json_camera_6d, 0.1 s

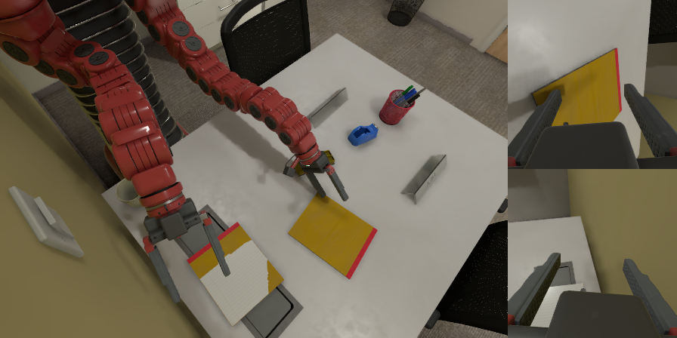R -92 192 481, 35 92 16, -89 38 -26, 80. L 236 77 841, 54 79 31, 48 2 -87, 80. Camera 825, 4 -48 -88
{"right": {"position": [-0.092, 0.192, 0.481], "rotation": [0.306, 0.052, -0.951, -0.885, 0.384, -0.264], "gripper": 0.080}, "left": {"position": [0.236, 0.077, 0.841], "rotation": [0.692, -0.619, 0.372, 0.484, 0.015, -0.875], "gripper": 0.080}}

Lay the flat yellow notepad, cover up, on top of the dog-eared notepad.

{"right": {"position": [-0.093, 0.191, 0.481], "rotation": [0.305, 0.051, -0.951, -0.885, 0.384, -0.263], "gripper": 0.080}, "left": {"position": [0.230, 0.103, 0.818], "rotation": [0.714, -0.596, 0.368, 0.385, -0.105, -0.917], "gripper": 0.080}}
